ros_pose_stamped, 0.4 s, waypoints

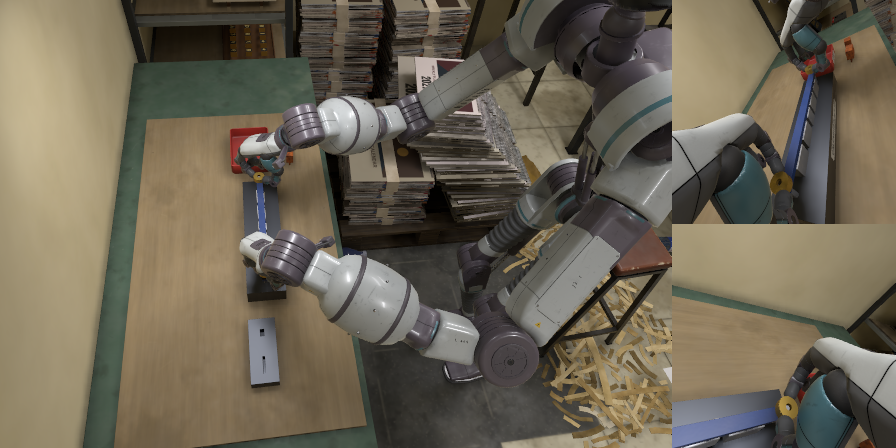R 760 -140 84, 1 2 -100, 77 -64 0, 10, tips 23 36 133, 26 78 134, 9 54 81. L 771 149 85, 1 0 -100, -55 84 -1, 10, tips 25 -37 133, 27 -79 135, 9 -54 81. Camera 774 794 1126, -14 -59 -80, -99 16 6
right_pose: {position: {x: 0.7598, y: -0.1404, z: 0.0842}, orientation: {x: -0.906, y: -0.424, z: -0.010, w: 0.006}}
right_gripper: {position: 0.0102}
right_thumb: {thumb_x: 0.0231, thumb_y: 0.0355, thumb_z: 0.1332}
right_index: {index_x: 0.0263, index_y: 0.0781, index_z: 0.1341}
right_middle: {middle_x: 0.0088, middle_y: 0.0541, middle_z: 0.0811}
left_pose: {position: {x: 0.7714, y: 0.1493, z: 0.0849}, orientation: {x: -0.286, y: 0.958, z: -0.002, w: 0.006}}
left_gripper: {position: 0.0097}
left_thumb: {thumb_x: 0.0245, thumb_y: -0.0365, thumb_z: 0.1327}
left_index: {index_x: 0.0269, index_y: -0.0792, index_z: 0.1350}
left_middle: {middle_x: 0.0087, middle_y: -0.0540, middle_z: 0.0809}

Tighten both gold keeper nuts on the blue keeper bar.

right_pose: {position: {x: 0.7619, y: -0.1402, z: 0.0847}, orientation: {x: -0.744, y: -0.668, z: -0.003, w: 0.000}}
right_gripper: {position: 0.0131}
right_thumb: {thumb_x: 0.0238, thumb_y: 0.0329, thumb_z: 0.1334}
right_index: {index_x: 0.0262, index_y: 0.0802, index_z: 0.1341}
right_middle: {middle_x: 0.0088, middle_y: 0.0541, middle_z: 0.0832}
left_pose: {position: {x: 0.7708, y: 0.1495, z: 0.0838}, orientation: {x: -0.549, y: 0.836, z: -0.003, w: 0.001}}
left_gripper: {position: 0.0128}
left_thumb: {thumb_x: 0.0243, thumb_y: -0.0338, thumb_z: 0.1328}
left_index: {index_x: 0.0269, index_y: -0.0812, index_z: 0.1346}
left_middle: {middle_x: 0.0087, middle_y: -0.0540, middle_z: 0.0830}
